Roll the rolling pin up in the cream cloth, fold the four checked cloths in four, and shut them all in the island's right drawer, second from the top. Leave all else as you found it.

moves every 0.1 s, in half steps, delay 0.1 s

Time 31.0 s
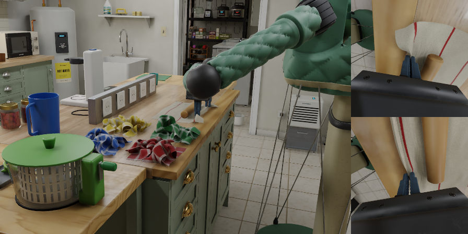C516 R545621707500600500406500533006e614563813 L528620660501600500406501533002e524554535

R492476503496500489500 L492476503496500489500e486486515
R491476503496500489500 L491476503496500489500e484484516
R491478505495500487500 L491478505496500489500
R491482505495500487500 L491480505495500487500
R489482504495500485500 L489482504495500485500
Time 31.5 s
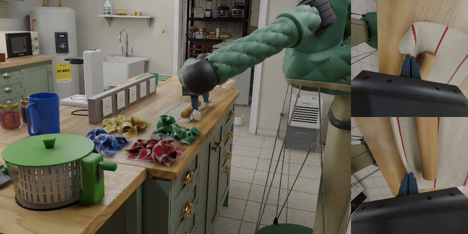C516 R542615709512599496406513533002e610560812 L524615661512599496406513533002e521550538

R489484504494500483500e478490491 L489484504493500481500
R487486505493500481500 L487486505493500481500
R487488507493500481500 L487486507493500481500
R487488507493500481500 L487488507493500481500
R486488507493500481500 L485488505493500481500
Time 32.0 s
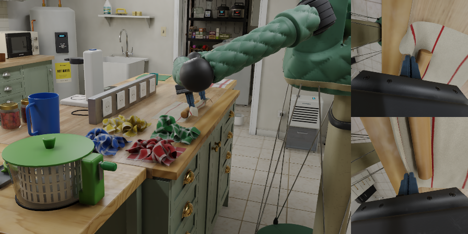C516 R539612710527596491409529532002e606558811 L521612662527596491410529532002e519549541

R485490505493500481500 L485490505493500481500
R485492505493500481500 L486492507492500482500
R487496505493500479500 L487496507491500480500
R487498507491500475500 L489496504491500475500
R489500506491500474500e466490482 L489498504491500474500
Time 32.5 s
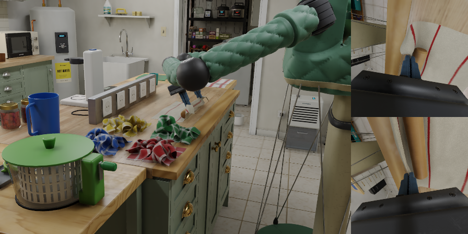C516 R534611711546587484418549529002e601559807 L516610664546587484418549529002e516551549

R489500504491500474500e459472485 L489500504491500475500
R489500504491500475500e457466485 L489502506491502475500e484494544
R491500505491500475500e458470483 L491500505491500475500e476478547
R491500505493500479500e460472482 L491500505492500477500e475472545
R491500503493500479500e459474480 L491500503493500479500e477472544
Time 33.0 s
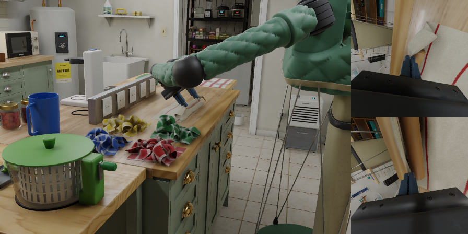C516 R530611713565573477431568524002e592551804 L513611665565573478432569524002e512548558

R491500503493500481500e464486477 L491500503493500481500e478472546
R493500505493500481500e468490475 L492500503493500481500e480478545
R492500503493500481500e464484475 L493500505493500481500e485492548
R494500502494500483500e461480473 L492500503492500484500e488496544
R497500503496500489500 L498500501496500489500e491496535
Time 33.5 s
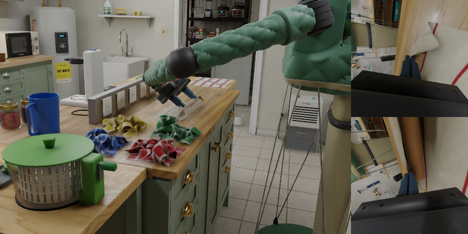C516 R528612713575560474443580520002e586547801 L510612666576560474443580520002e508542564

L501496502499500496500
hold
hold
hold
L502498499
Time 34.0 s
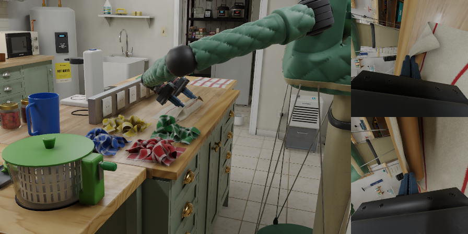C516 R528612714577557473446582519002e584545800 L510612666577557473446582519002e507541567

hold
R501498497 L502500499
hold
hold
hold
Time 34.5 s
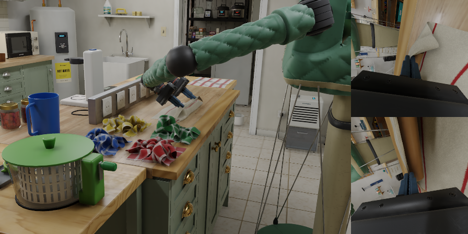C516 R527612713577557473446582519002e584545800 L510612666577557473446582519002e507541567

hold
R499500503 L501498502
R497502503500500500510 L496500501500500500510e492494526
R498498501500500500506 L496498501500500500506
R500494500500500500510 L500494500500500500510
R504492499 L506492500
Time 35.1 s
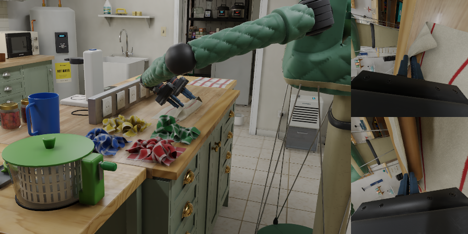C516 R526612714577557473446582519006e584545800 L509613667577557473446582519006e506539567

R506490500500500500512 L506490500500500500512
R504490501 L504490499
L502492499
R498496501 L499496503
R494498502500500500503 L495498504
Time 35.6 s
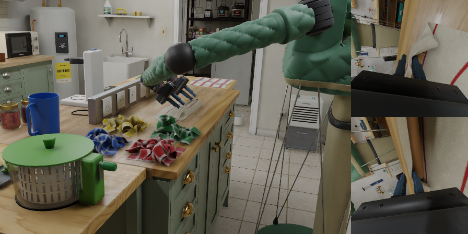C516 R527611714577557473446582519018e584545800 L509611666577557473446582519018e506539567

R489498504 L489498504
R483498506e478496480 L483498506500500500504
R482498508e474488480 L482498508
R482496508501500502504e474484481 L481498507501500502506
R484496508503500508500e480486486 L483496506503500508500
